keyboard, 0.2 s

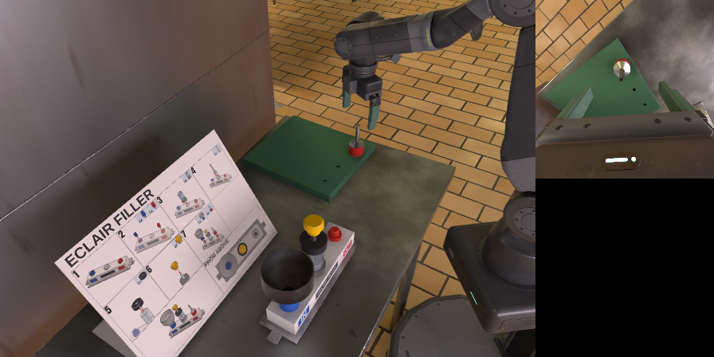R 196 658 972, -1 100 -1, 41 -1 -91, 110. Camera 1668, -5 67 74, 100 7 0

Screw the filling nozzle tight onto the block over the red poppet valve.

> d2 f7 w5
